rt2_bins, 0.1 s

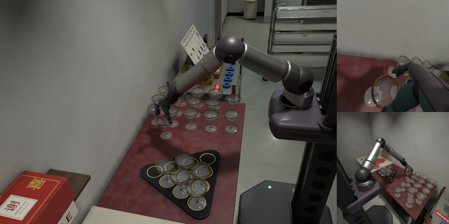R 668 -13 125, 0 0 -100, 81 -58 0, 94, tips 15 -8 124, 24 102 126, 6 102 125, -10 40 66, -22 39 60. Base. Camera 242 1113 960, 28 -78 -56, -96 -27 -9

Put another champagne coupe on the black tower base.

0 128 128 123 128 128 128 20 128 133 128 128 125 128 128 123 128 128 128 128 128 128 128 128 128 128
